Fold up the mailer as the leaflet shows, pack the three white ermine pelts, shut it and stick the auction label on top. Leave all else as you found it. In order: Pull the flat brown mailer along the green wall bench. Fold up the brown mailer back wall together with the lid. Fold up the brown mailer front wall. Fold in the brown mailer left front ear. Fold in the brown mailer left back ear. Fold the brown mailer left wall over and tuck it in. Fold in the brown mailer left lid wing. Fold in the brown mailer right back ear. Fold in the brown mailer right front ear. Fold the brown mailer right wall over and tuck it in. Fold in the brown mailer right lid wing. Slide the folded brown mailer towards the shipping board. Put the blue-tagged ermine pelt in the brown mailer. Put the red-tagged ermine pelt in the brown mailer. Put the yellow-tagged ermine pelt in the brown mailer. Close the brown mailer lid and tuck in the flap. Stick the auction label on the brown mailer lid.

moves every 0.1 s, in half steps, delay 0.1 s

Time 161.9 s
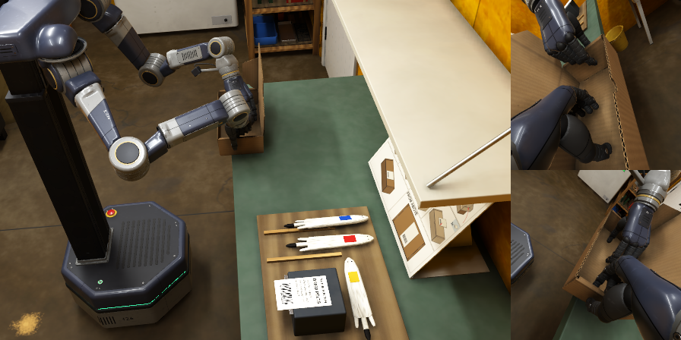C542 R469749555501600496497504600007t515533623i515566625m507544569r491541563l479540557e409706492 L471754594509600502466502594062t515492624i521415625m504415625r488414621l472412609e398736647

R500502494510500502500t501506498i501490498l500500499
R500500494513500502500t500507498i501489497m500500499
R500498494513500502500t501507498i502488497
R501498496511500500500t501509498i502486497r500500499
R500496497511500500500i502485496l500500499e492504497
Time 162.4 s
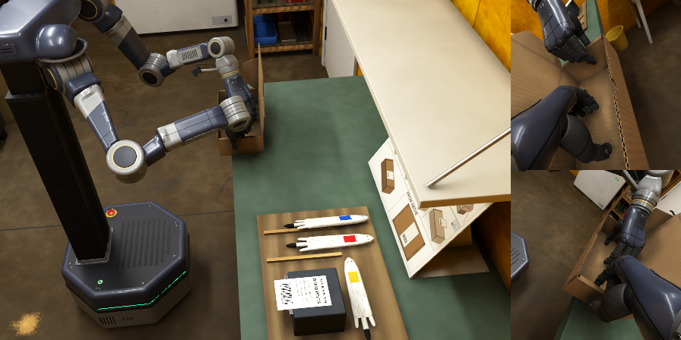C542 R469749555500600506497494600005t516535623i516565625m507544569r490541562l479540556e406709492 L471754594509600502466502594062t515492624i521415625m504415625r488414621l472412609e398736647

R500496497513500502500t501511497i502484495r500501499
R500496497514500500500t501513496i502482494m500500499r500501499
R500494497514500500500t501514495i503482494
R500494497511500500500t501515495i503481494r500500499l501500499 L496526504
Rt502517494i504480493m500501499
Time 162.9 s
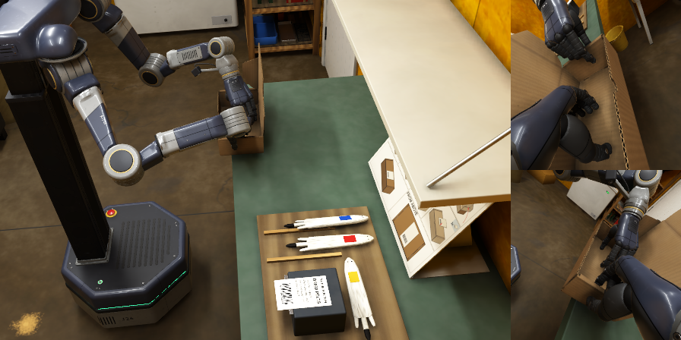C542 R469748555500599517497483598003t515535623i515564625m507543568r490541560l478540555e404712492 L471754594509600502466502594062t515493624i521415625m504415625r488414621l472412609e397736647

R500494500t502518493i504479492
Rt502519493i504477492r500501499l500501499
Rt502520492i503476490m500500499
hold
Rt502523491i503474489r500500499
Rt503524490i504473489m500500499l500500499
R500498503489500500500t503525490m500500498r500501498
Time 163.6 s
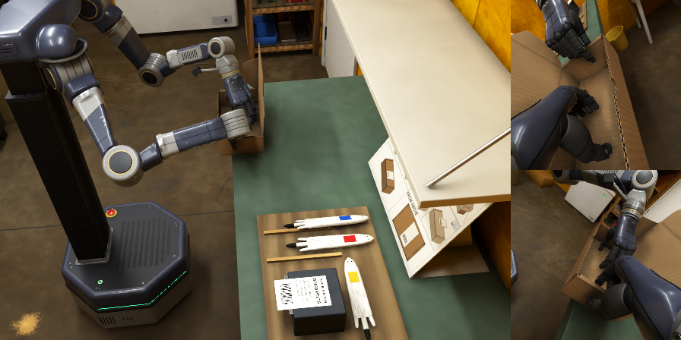C542 R469748555500598518497482598003t515536623i515563625m507544566r490542559l478541553e403712492 L471754594509600502466502594062t515493624i521415625m504415625r488414621l472412609e397736647

R501502504477500500500t502521492i504476491m500501498l500501498
R500508503480500500500t502518493i504479492m500501498r500501498
R501514501489500500500t502517494i503481493
R500520500t502516494i503482494
R501526499t502515495i503484495m500500499
